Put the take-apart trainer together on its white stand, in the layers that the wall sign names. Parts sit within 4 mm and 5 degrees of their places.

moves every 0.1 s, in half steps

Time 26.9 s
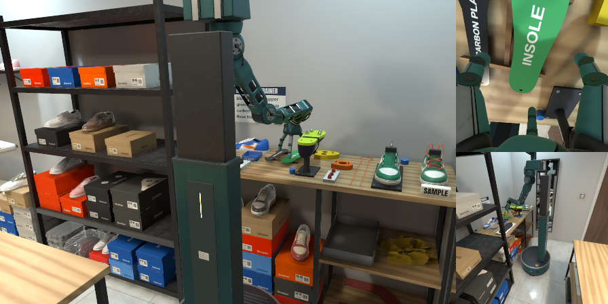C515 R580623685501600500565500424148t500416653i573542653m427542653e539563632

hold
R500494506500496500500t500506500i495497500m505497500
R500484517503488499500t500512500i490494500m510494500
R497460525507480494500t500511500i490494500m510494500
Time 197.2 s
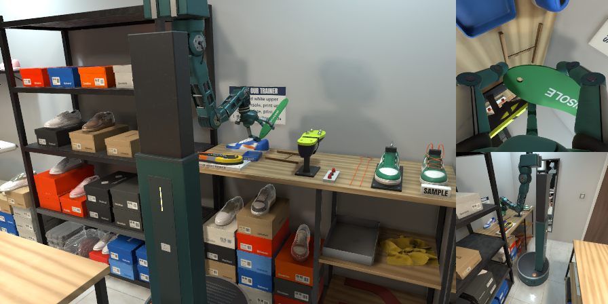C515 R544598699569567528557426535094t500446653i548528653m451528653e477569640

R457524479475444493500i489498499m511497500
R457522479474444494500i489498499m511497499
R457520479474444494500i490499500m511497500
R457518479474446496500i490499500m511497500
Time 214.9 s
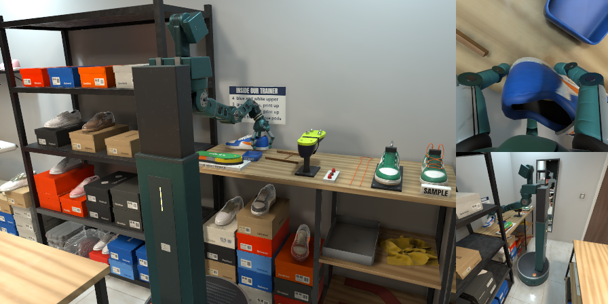C515 R545628743500600499409500540086t500450652i545526653m455526653e499572691

R500442500e502452501
R500444500e502454501
R500454500e502456501
R500458500e502456501
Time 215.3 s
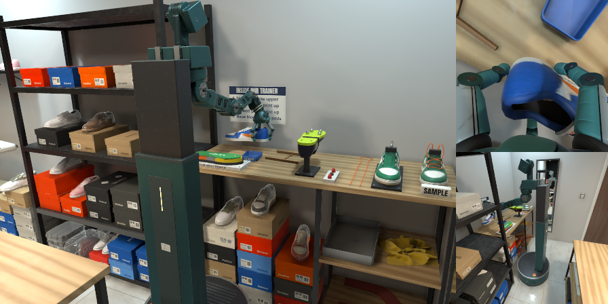C515 R545616743500600499408501540086t500450652i545526653m455526653e499562692

R500460500i480490497m520490497e500458500
R500460500i480490497m520490497e500458500
R500458500i480490497m520490497e500458500
R500458500i480490496m520490497e500458500
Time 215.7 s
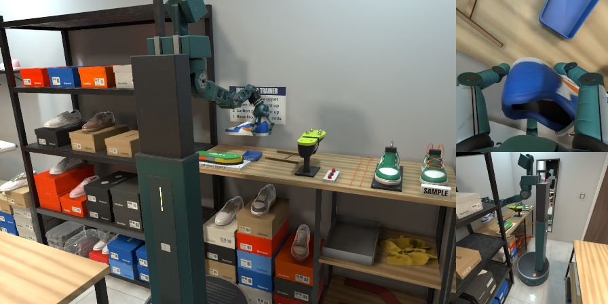C515 R545607743500600499409501540086t500450652i545526653m455526653e499553692

R500456500i480490496m520490497e500458500
R500460500i480490496m520490497e500460500
R500460500i480490497m520490497e500462500
R498462499i480490497m520490497e500462500
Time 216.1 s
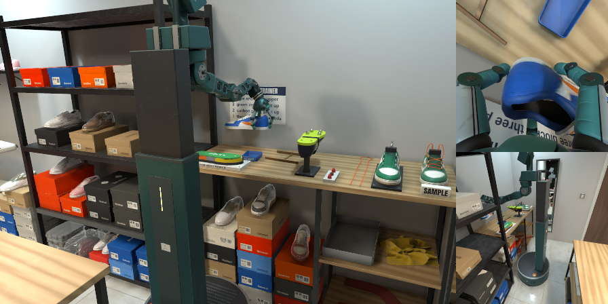C515 R545599743500600499408501540086t500450652i545526653m455526653e499544692

R500460500i480490497m520491497e500460500
R500462500i480490496m520491497e500460500
R501460498i480490496m520491497e500460500
R501460498i480490496m520491497e501458498
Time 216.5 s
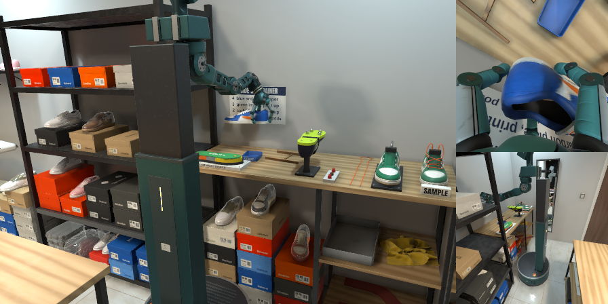C515 R545591743500600499408501540086t500450652i545526653m455526653e499536692

R500466500i480491496m520491497e500456500
R498478499i480491497m521491497e500468500
R500488500i480491497m521491497
Ri480491496m521491497
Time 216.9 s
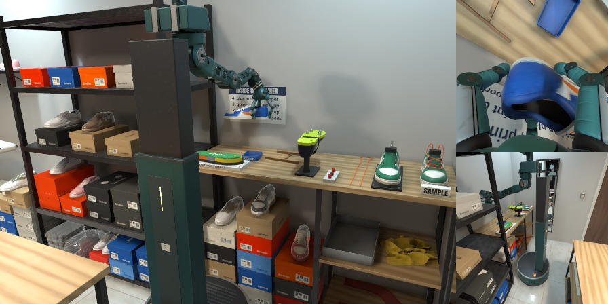C515 R545585743500600499408501540086t500450652i545526653m455526653e499529692

R500498500i480491496m521491497
Ri480491496m521491497
Ri480491496m521491497
Ri480491497m521491497
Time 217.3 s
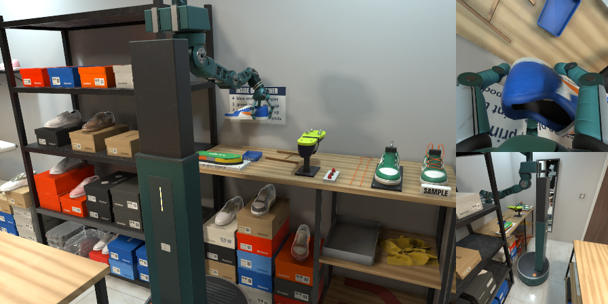C515 R545585743500600499409501540086t500450652i545526653m455526653e499529692

R494502498505504504500i480491496m521491496
R488508498509512504500i479491496m521492496
R477520493519522507500i479491496m521492497
R463530490530534511500i479491496m521492497
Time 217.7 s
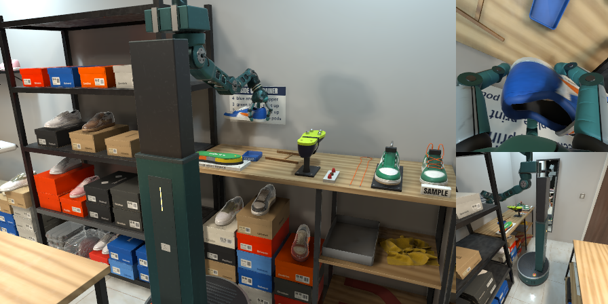C515 R542587743498600507413495548086t500450652i545526653m455526653e498536689

R454540485536542512500i479491496m521492497
R450540485538544512500i479491496m521492497
R448540484540544513500i479491496m521492497
R450538485540546513500i479491496m521492497
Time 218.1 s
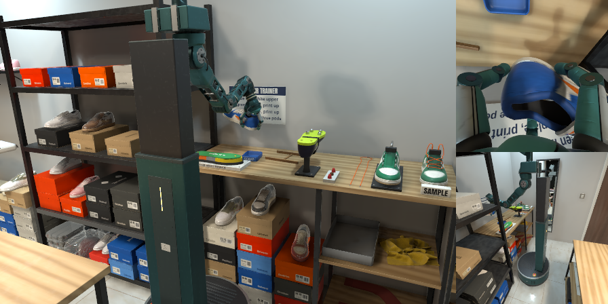C515 R532596740497593536433471569086t500450652i545526653m455526653e492557676

R449538483537548514500i479491496m521492497
R447536482535548515500i479491496m521492497
R444534483532550517500i479492496m521492497
R443530482530552518500i479492496m521492497
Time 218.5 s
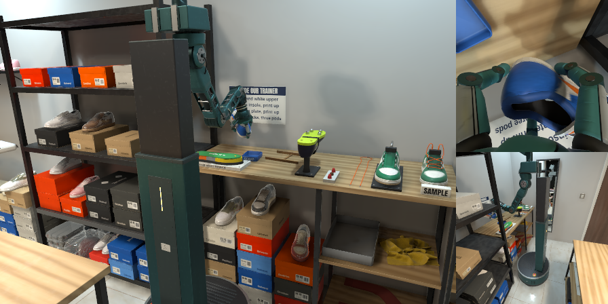C515 R519605737507579561470443577086t500450652i545526653m455526653e483571661

R443528482527552519500i479492496m521492497
R443526480523552519500i479492496m521492497
R444520479520554520500i479492496m521492497
R444516479518556520500i479492496m521493497
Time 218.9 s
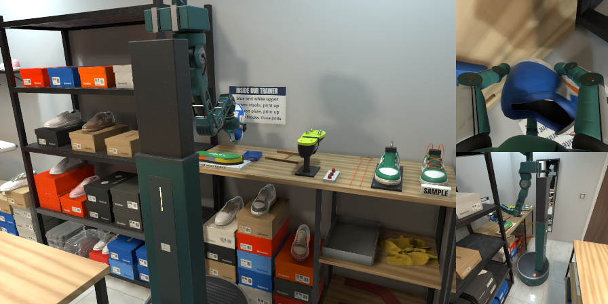C515 R506610733524570567510430570086t500450652i545526653m455526653e474579649

R445512477516556521500i479492496m521493497
R445508475512556524500i479492496m521493497
R447504471511554528500i479492496m521493497
R448500467508552529500i479492496m521493496
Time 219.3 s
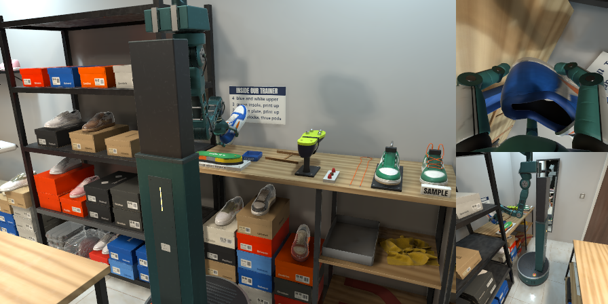C515 R496612728537570562545429554086t500450652i544526653m455526653e468582642

R451498466507552533500i479492496m522493496
R453496467504550536500i479492496m522493497
R453494465500548539500i479492496m521493497
R454492463498548540500i479492496m522493497
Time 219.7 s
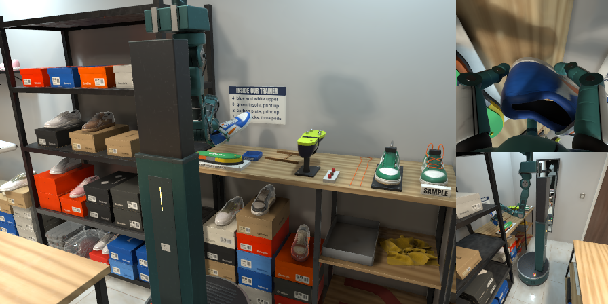C515 R484611719538580547581447525086t500450652i544526653m455526652e466583637

R454494463496548539500i479492496m522493497
R457496462491546540500i479492496m522493497
R459500461488546538500i479492496m522493496
R462504460484546537500i479492496m522493496
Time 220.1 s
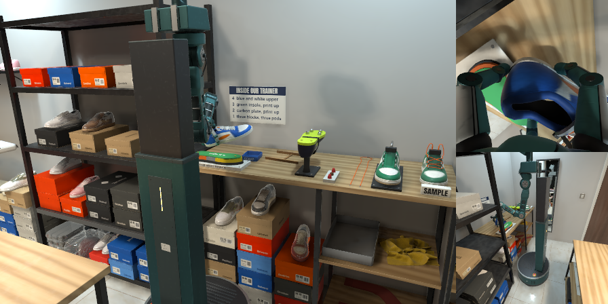C515 R474611710526592529597474495086t500450652i544526653m455526652e465583635

R464508460480546535500i479492496m522493496
R464510460478546535500i479492496m522493497
R465514463477544532500i479492496m522493497
R467518468477538527500i479492496m522493496
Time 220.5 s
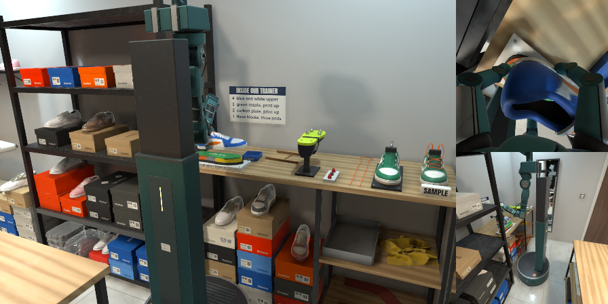C515 R465614701507599508594496465086t500450652i545526653m455526653e465584633

R476520478483528521500i479492496m522493496
R486522486489516511500i478492496m522494496
R494516493494508504500i478492496m522494496
Rt500510499i478492496m522494497
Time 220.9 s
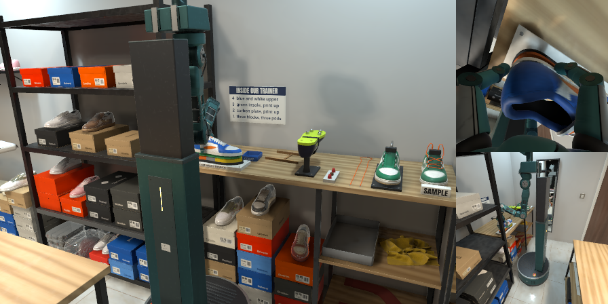C515 R462618698499600500589501455086t500450652i544526653m455526652e465584631

Ri478492496m522494497
Ri478493496m522494496
Ri478493496m522494496
Ri478493496m522494496
R500500500i478493496m522494497
R498504499499500497500i478493496m522494497
R498506499497500497500i478493496m522494497
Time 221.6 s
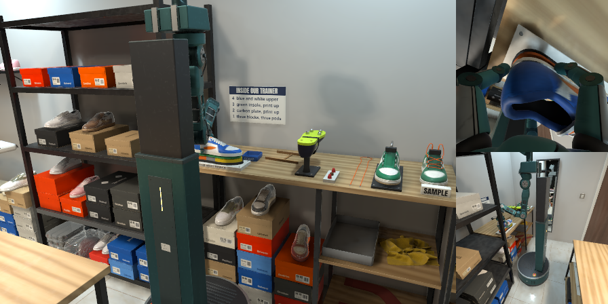C515 R462619698500600500589499455086t500450652i544526653m455526652e465584630

R498504499497498497500i478493496m522494496
R499502502i478493496m522494496
R500504500i478493496m522494496
R500506500i478493496m522494497
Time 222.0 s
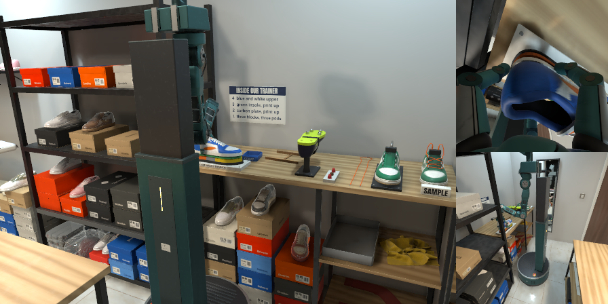C515 R462620698501600499590498456086t500450652i545526653m455526652e464584631

R500508500i478493496m522494497
R500508500i478493496m522494496
R500508500i478493496m522494496
R500508500i478493496m523494496
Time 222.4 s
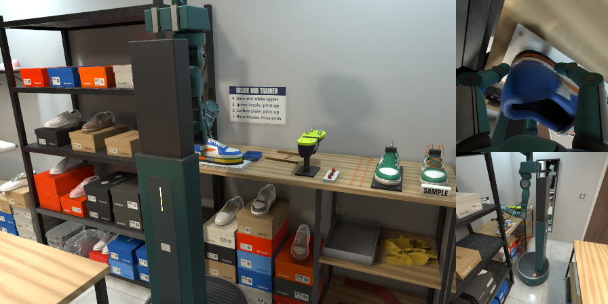C515 R462622699501600499590498456086t500450652i545526653m455526652e464584630

R500508500i478493496m523494497
R500506500i478493496m523494497
Ri478493495m523494496
Ri477493496m523494496
Ri477493496m523494496
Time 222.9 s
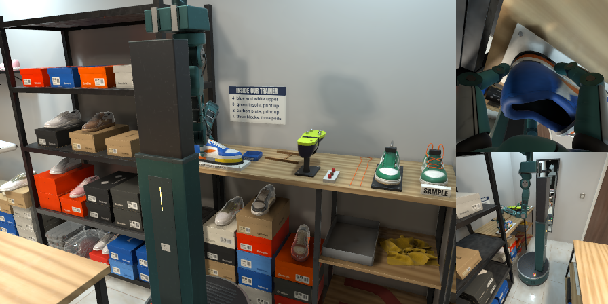C515 R462623699501600499590498456086t500450652i544526652m455526652e464584630

Ri478493496m523494496
R500500500t500506499i485495498m515495498
Rt500501500i496499500m504499500
Rt500499500i501500500m499500500
Rt500499500i501501500m499501500
Rt500498500i501501500m499501500
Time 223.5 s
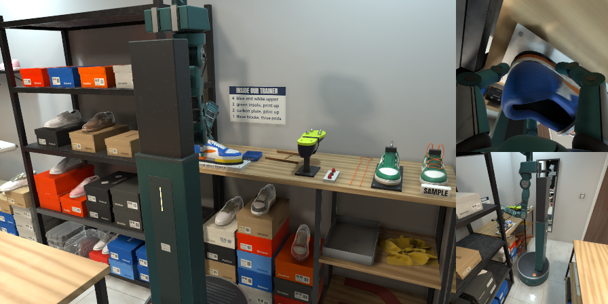C515 R462623699501600499590498456091t500448652i547527652m453527653e464584630

Rt500497500i502501500m498501500
Rt500493500i505503500m494503500
Rt500488500i510506500m490506500
Rt500485500i513508500m487507500
Rt500485501i515508500m486508500
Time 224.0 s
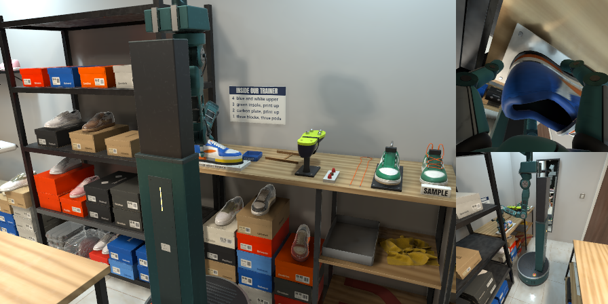C515 R462623699502600499590498456113t500435652i556532653m443533653e464584630

Rt500481500i515509500m485509500
Rt500488501i512507500m488507500
Rt500492500
Rt500496500
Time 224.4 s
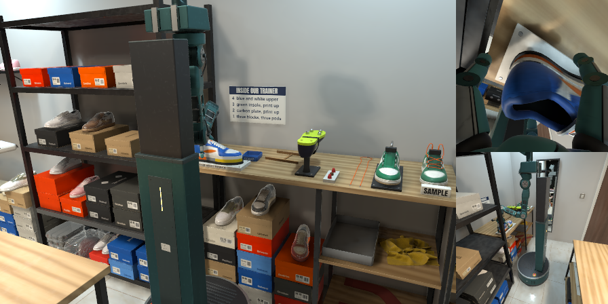C515 R462623699502600499590498456148t500417653i573542653m427542653e464584630

Rt500498500
hold
Rt500501500
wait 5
R500498500
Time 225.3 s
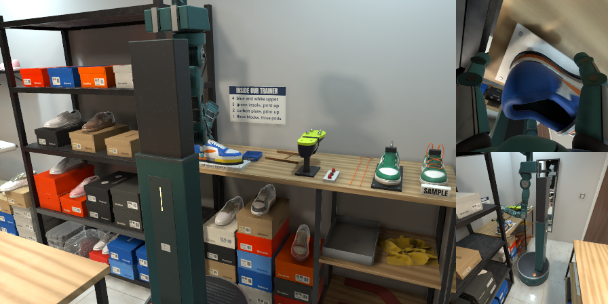C515 R462623699502600499590498456148t500416653i573542653m426543653e464584630

R500494500
R500484500
R500466500
R500446500
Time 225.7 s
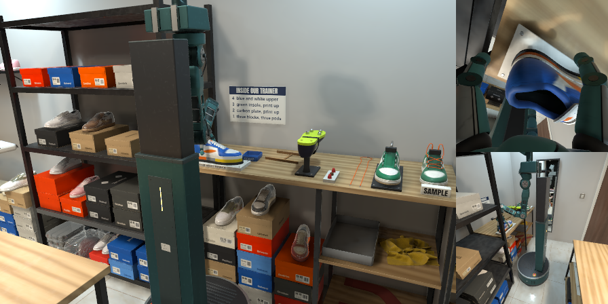C515 R462617699502600499590498456148t500416653i573542653m426542653e465584631

R500424500
R500414504504502500500
R501420515515502501500
R500436522519500501500
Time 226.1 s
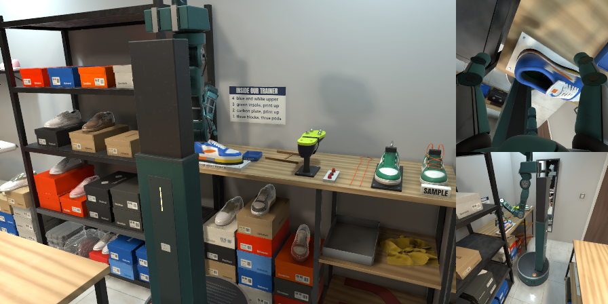C515 R462600701501600506589502455148t500416653i573542653m426542653e466583638

R499456519515500499500
R499476513509498499500
R500490506504498500500
hold
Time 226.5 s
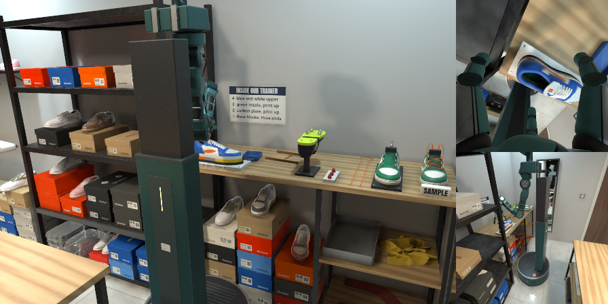C515 R462595703502599513590504456148t500416653i573542653m426542653e467582640

hold
hold
hold
hold
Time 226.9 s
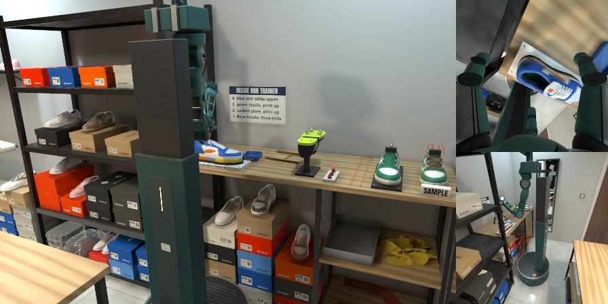C515 R462595703502599513590504456148t500416653i573542653m426542653e467582640

hold
hold
hold
hold
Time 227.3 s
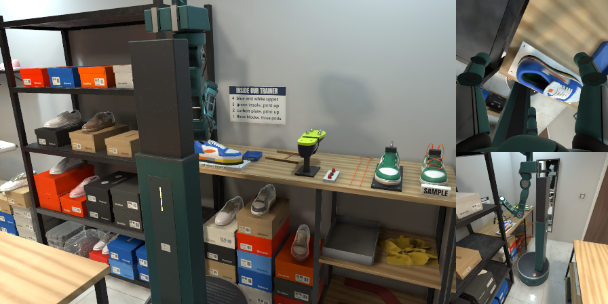C515 R462595703502599513590504456148t500416653i573542653m426542653e467582640

done
